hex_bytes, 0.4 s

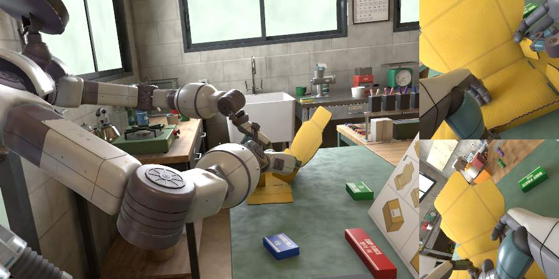R 186 373 1204, -3 24 97, 94 35 -6, 27, tips 24 28 134, 26 96 137, 8 55 93. L 126 429 1342, -23 97 -2, -97 -23 -2, 68, tips 19 -10 153, 30 -97 153, 6 -100 153. Base. Camera 1280, -2 23 97, 100 9 0

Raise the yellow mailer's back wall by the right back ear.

6EB73484473581252ACEF7FE8118028117AA7EA8077F97D880080080080080080072D800800800800800800800800800800800800
